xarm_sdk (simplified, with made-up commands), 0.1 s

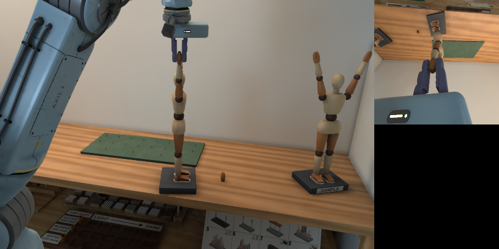R 496 -211 428, 14 2 -99, -28 96 -2, 12. Camera -297 -430 541, 91 22 -34, 24 -97 2
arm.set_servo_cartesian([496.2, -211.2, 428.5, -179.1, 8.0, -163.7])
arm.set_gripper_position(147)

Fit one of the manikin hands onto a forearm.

arm.set_servo_cartesian([497.4, -210.4, 424.5, -179.2, 8.0, -163.7])
arm.set_gripper_position(98)
